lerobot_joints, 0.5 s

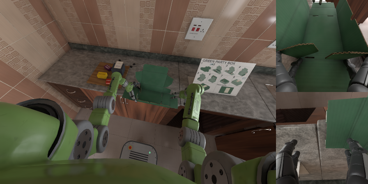R joints 10 -7 56 50 33 -97 -70, 592 -272 914, 32 1 -95, 1 100 1, 126, tips 18 -74 146, 18 74 147, -18 74 147, -18 -73 147. L joints 11 12 54 12 79 -107 16, 565 110 908, 1 -72 -70, -100 1 -3, 126, tips 18 100 128, 18 -102 129, -18 -63 147, -18 70 145. Torso joints 800. Base. Head 12 56. Camera 98 15 1635, 55 12 -83, 21 -98 0
{"right_j1.pos": 10.1, "right_j2.pos": -6.7, "right_j3.pos": 56.2, "right_j4.pos": 49.8, "right_j5.pos": 33.2, "right_j6.pos": -96.9, "right_j7.pos": -70.1, "right_grip.pos": 100, "right_thumb_x.pos": 18.4, "right_thumb_y.pos": -73.8, "right_thumb_z.pos": 146.4, "right_index_x.pos": 18.4, "right_index_y.pos": 74.2, "right_index_z.pos": 146.5, "right_middle_x.pos": -18.4, "right_middle_y.pos": 74.1, "right_middle_z.pos": 146.7, "right_ring_x.pos": -18.4, "right_ring_y.pos": -73.4, "right_ring_z.pos": 147.0, "left_j1.pos": 10.8, "left_j2.pos": 11.6, "left_j3.pos": 54.1, "left_j4.pos": 11.6, "left_j5.pos": 79.0, "left_j6.pos": -106.8, "left_j7.pos": 15.8, "left_grip.pos": 100, "left_thumb_x.pos": 18.1, "left_thumb_y.pos": 99.9, "left_thumb_z.pos": 127.5, "left_index_x.pos": 18.4, "left_index_y.pos": -101.6, "left_index_z.pos": 129.0, "left_middle_x.pos": -18.4, "left_middle_y.pos": -63.1, "left_middle_z.pos": 146.9, "left_ring_x.pos": -18.4, "left_ring_y.pos": 69.9, "left_ring_z.pos": 144.8, "t1.pos": 799.9, "forward.pos": 0.0, "left.pos": 0.0, "turn_left.pos": 0.0, "pan.pos": 12.1, "tilt.pos": 56.1}

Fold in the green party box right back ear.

{"right_j1.pos": 8.6, "right_j2.pos": 34.3, "right_j3.pos": 30.6, "right_j4.pos": 22.1, "right_j5.pos": 28.3, "right_j6.pos": -90.6, "right_j7.pos": -71.4, "right_grip.pos": 100, "right_thumb_x.pos": 18.2, "right_thumb_y.pos": -73.5, "right_thumb_z.pos": 147.1, "right_index_x.pos": 18.4, "right_index_y.pos": 74.0, "right_index_z.pos": 146.4, "right_middle_x.pos": -18.4, "right_middle_y.pos": 73.8, "right_middle_z.pos": 146.7, "right_ring_x.pos": -18.4, "right_ring_y.pos": -73.7, "right_ring_z.pos": 146.9, "left_j1.pos": 10.5, "left_j2.pos": 13.7, "left_j3.pos": 51.4, "left_j4.pos": 10.4, "left_j5.pos": 78.8, "left_j6.pos": -106.7, "left_j7.pos": 15.9, "left_grip.pos": 100, "left_thumb_x.pos": 18.1, "left_thumb_y.pos": 100.1, "left_thumb_z.pos": 127.6, "left_index_x.pos": 18.4, "left_index_y.pos": -101.8, "left_index_z.pos": 128.7, "left_middle_x.pos": -18.4, "left_middle_y.pos": -64.3, "left_middle_z.pos": 147.3, "left_ring_x.pos": -18.4, "left_ring_y.pos": 60.8, "left_ring_z.pos": 147.3, "t1.pos": 799.3, "forward.pos": -0.1, "left.pos": 0.0, "turn_left.pos": 0.0, "pan.pos": 11.9, "tilt.pos": 56.1}
